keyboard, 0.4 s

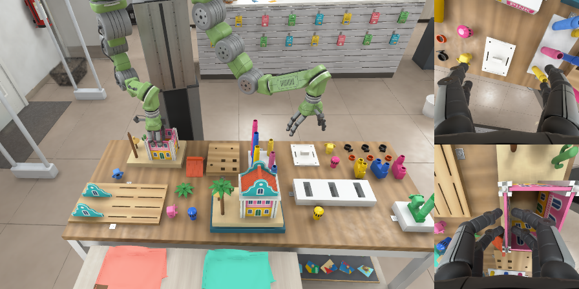R -308 845 944, -1 100 -8, 6 8 99, 14, tips 18 -14 146, 18 16 146, -18 16 146, -18 -13 146. L 358 785 937, 0 100 0, -98 0 -20, 126, tips 18 74 147, 18 -74 147, -18 -74 147, -18 74 147. Base. Camera 986, -3 68 73, 100 4 0

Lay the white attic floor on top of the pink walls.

R> r14 z2 thumb 0 -1 0 index 0 -1 0 ring 0 -1 0 L> d6 f22 w7 e19 x16 thumb 0 -12 0 index 0 12 0 middle 0 12 0 ring 0 -12 0
